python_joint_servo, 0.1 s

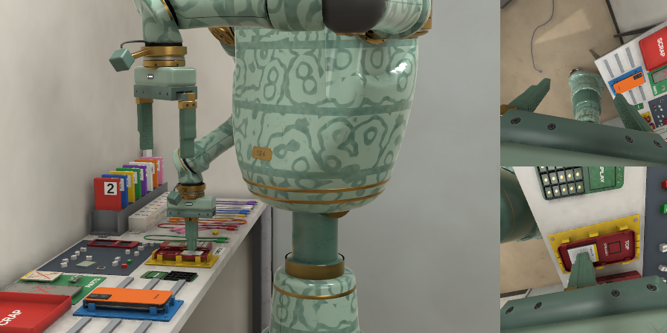R joints -48 26 2 121 43 -82 -7, 95 -333 41, 0 0 -100, 67 -74 0, 0. L joints 90 34 -89 102 124 -109 103, 441 135 360, 0 0 -100, 0 -100 0, 110. Torso joints 499. Base. Camera 1001 1070 503, -60 -78 -16, -79 61 0
right.servo_j([-0.834, 0.452, 0.033, 2.111, 0.749, -1.439, -0.114])
right.gripper.move(0.000)
left.servo_j([1.569, 0.589, -1.560, 1.776, 2.159, -1.909, 1.802])
left.gripper.move(0.110)
torso.move(0.499)
base.move(0.000, 0.000, 0.000)

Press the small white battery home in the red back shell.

right.servo_j([-0.821, 0.448, 0.021, 2.080, 0.734, -1.415, -0.127])
